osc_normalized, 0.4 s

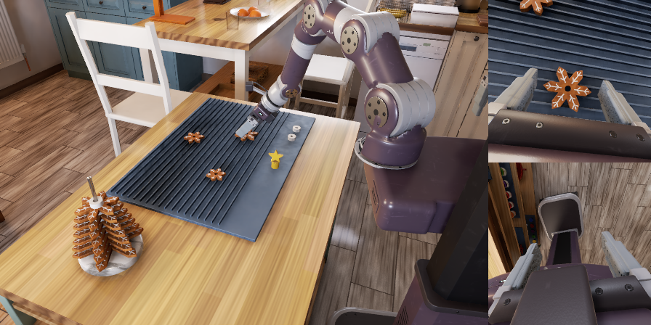R 256 -111 274, 0 0 -100, 0 -100 0, 94. L 458 542 59, 16 60 -79, 97 -25 1, 93. Base. Camera -619 405 693, 80 11 -59, 14 -99 1

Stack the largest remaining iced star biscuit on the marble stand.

[0.000, -0.003, 0.000, 0.000, 0.000, 0.000, -1.00, 0.006, 0.007, -0.044, 0.000, 0.000, 0.000, -0.98, 0.000, 0.000, 0.000]
